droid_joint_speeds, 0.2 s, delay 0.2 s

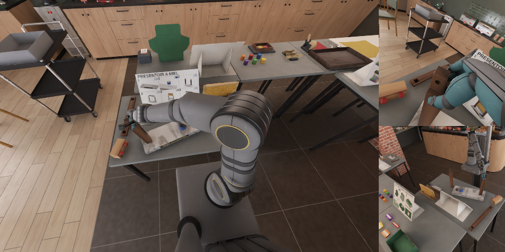R joints -15 10 34 118 -49 10 80, 382 369 273, -4 39 -92, 94 32 9, 34, tips 12 16 105, 17 62 105, 3 63 105. Torso joints 572. Base. Camera 9 149 771, 54 -8 -84, -15 -99 0

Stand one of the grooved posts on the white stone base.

[0.86, 0.38, 0.66, -0.12, 0.58, -0.04, -0.83, 0.75, 0.000, 0.000, 0.000, 0.000, 0.000, 0.000, 0.000, 0.000, 0.000, 0.000, 0.000, 0.000, 0.00]
